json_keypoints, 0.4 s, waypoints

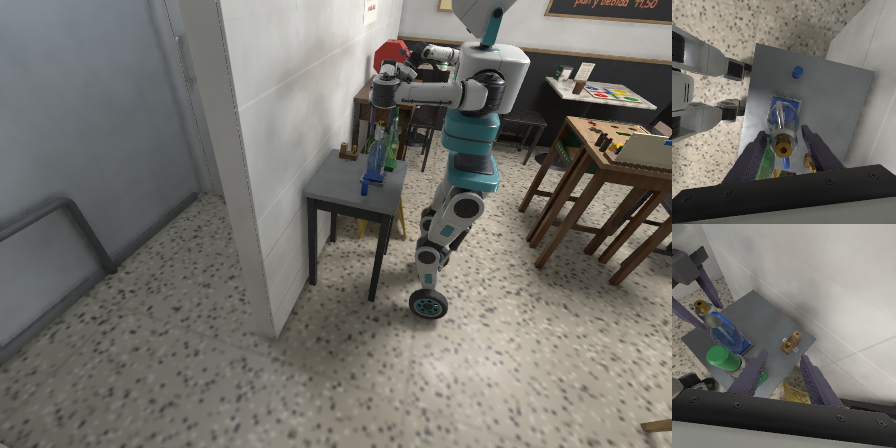R 425 -233 1026, 48 33 -81, 57 -82 0, 60. L 397 1 953, 0 0 -100, 93 36 0, 64. Base. Camera 214 1317 1496, 21 -74 -64, -95 -30 4
{"right": {"points": [367.5, -272.2, 1123.4, 402.4, -199.9, 1025.7, 447.9, -265.7, 1026.0]}, "left": {"points": [396.9, 1.4, 1073.2, 436.7, 16.4, 953.3, 357.9, -14.0, 953.1]}, "base": [0.0, 0.0, 0.000]}

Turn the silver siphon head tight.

{"right": {"points": [367.5, -272.4, 1123.4, 402.4, -200.0, 1025.6, 447.9, -265.8, 1025.9]}, "left": {"points": [396.9, 0.9, 1107.9, 433.4, 22.6, 987.9, 361.0, -20.9, 987.8]}, "base": [-0.2, 0.0, 0.000]}
